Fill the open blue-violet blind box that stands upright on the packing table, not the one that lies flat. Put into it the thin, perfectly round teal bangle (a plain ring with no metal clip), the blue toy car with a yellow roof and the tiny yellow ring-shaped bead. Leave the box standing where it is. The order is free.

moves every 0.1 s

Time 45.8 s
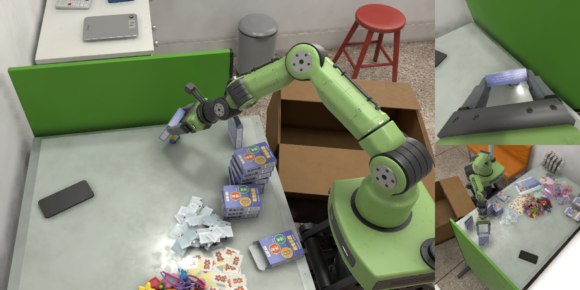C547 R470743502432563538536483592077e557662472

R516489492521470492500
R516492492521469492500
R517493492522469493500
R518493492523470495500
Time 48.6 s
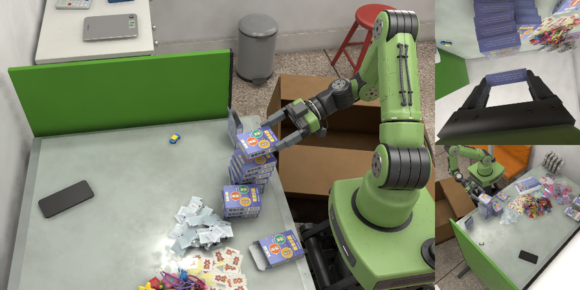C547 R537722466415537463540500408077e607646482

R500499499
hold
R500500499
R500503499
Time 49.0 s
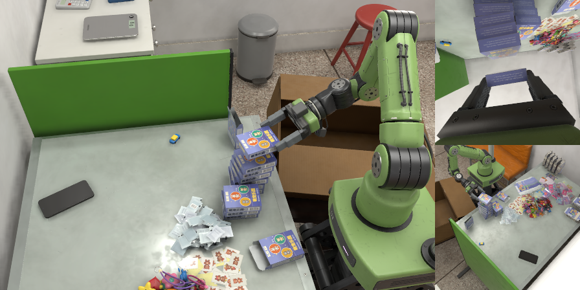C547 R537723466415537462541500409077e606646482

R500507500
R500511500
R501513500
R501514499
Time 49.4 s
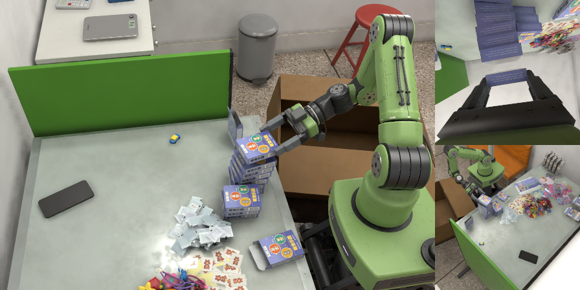C547 R537728466415537462541500409077e606651485

R500513499
R500511499500500499500
R500508500
R500505500
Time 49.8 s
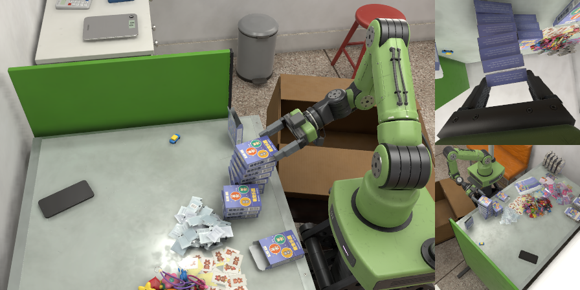C547 R537732466416538462541499409077e605655487

R500503499500500500517
hold
hold
hold
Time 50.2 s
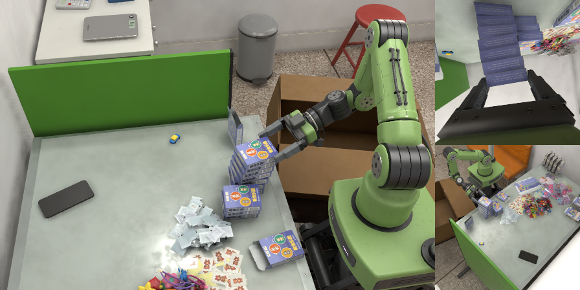C547 R537733466415538462541499409090e605656488

hold
hold
hold
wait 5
R501493500
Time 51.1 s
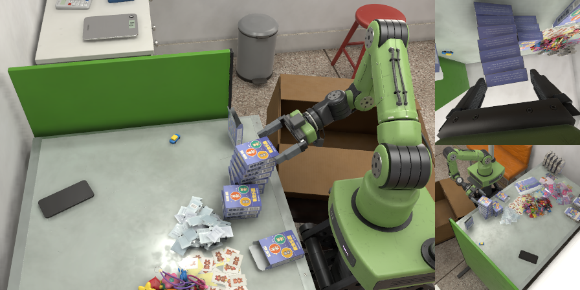C547 R537733466416538462541499409094e605656488

R502484501500501500500
R502472502497504498500
R499464504491508496500
R489469508483514493500
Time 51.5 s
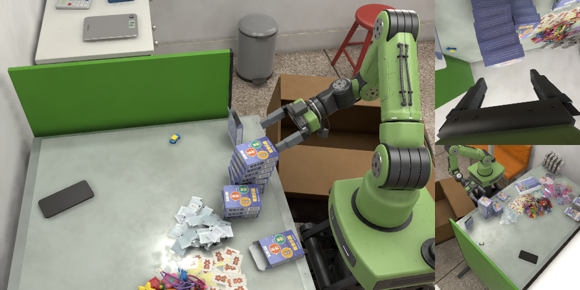C547 R537723467414539465535493406094e607646482

R479480511476520490480
R473491512473523489500e486489491
R472498511472524490500
R472502512471525491500
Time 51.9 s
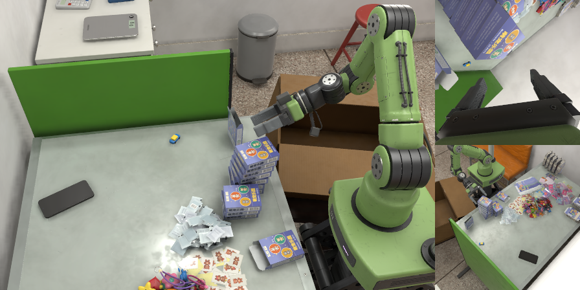C547 R525718472412542480496449414092e601640477

R471505513472525492500
R471507514472525493500
R472509515471526494500
R472511518471526495500
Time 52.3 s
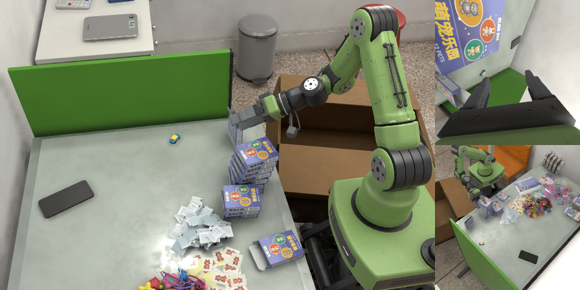C547 R512721478411546494463422450074e590640476

R472513519472525496500
R473514521472525496500
R473516523472526497500
R473518523472526498500
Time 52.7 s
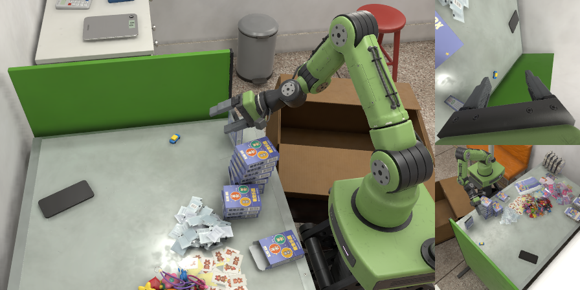C547 R500728487414551506449414503074e579643474

R474519522473526499500
R476519521473527500500
R477519520473528502500
R477519518474528503500
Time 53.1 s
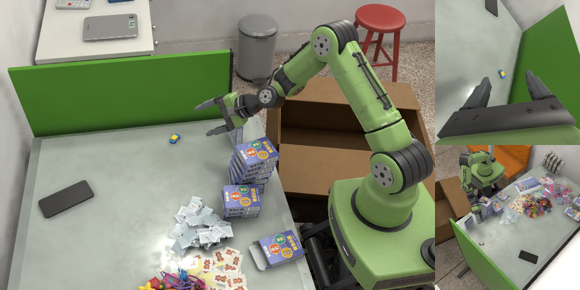C547 R489736496418555517461426555074e569649474

R478520517474528503500
R479520516475529504500e483519502
R480520515475529506500e484521502
R481519514476529507500e483522500
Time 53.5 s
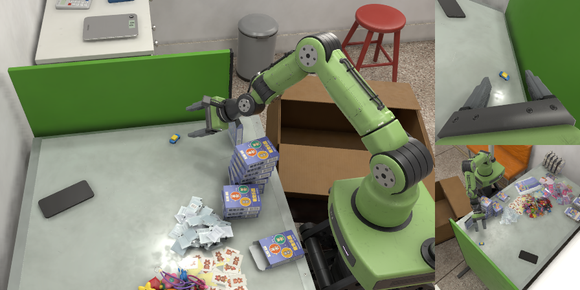C547 R480744502423558527491448585074e562657474

R481520513476530507500
R482519513477530508500
R483519511478528509500
R487517509482524508500
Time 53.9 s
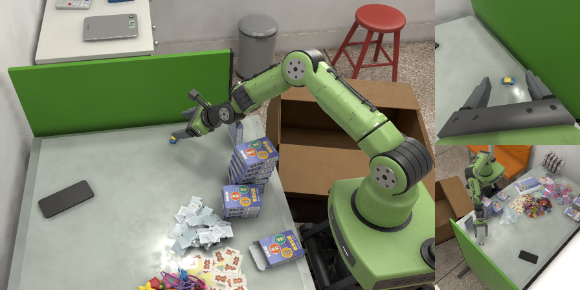C547 R470753508431561538538486591074e555668473

R490513508486520507500
R493508505491514505500
R496504503494509503500
R499501501
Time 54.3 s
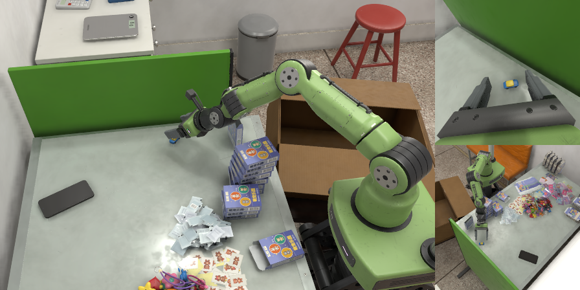C547 R467756510435563543555500584074e551675473

hold
hold
hold
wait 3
R500503501500500500486
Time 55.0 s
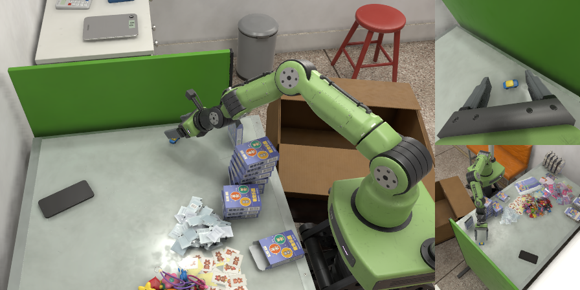C547 R467757510435563543555500584074e551675473

R498509502500499500500
R497517503
R496521504500499500500
R497520503500499500500
